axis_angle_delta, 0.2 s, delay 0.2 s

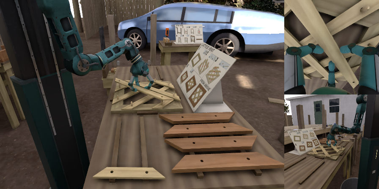R 188 344 913, 0 0 -100, -92 -39 0, 48, tips 0 -32 138, 29 17 139, -27 16 138. Base. Camera 723 -365 1321, -53 72 -45, 81 59 -1

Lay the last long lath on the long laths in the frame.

position: 0.0 0.0 -0.2; rotation: 0.27 -0.91 -0.31 0.2; gripper: 3.3; thumb: 0.0 0.2 -0.1; index: -0.5 -0.3 -0.2; middle: 0.3 -0.1 -0.1
base: 0.0 0.0 0.0
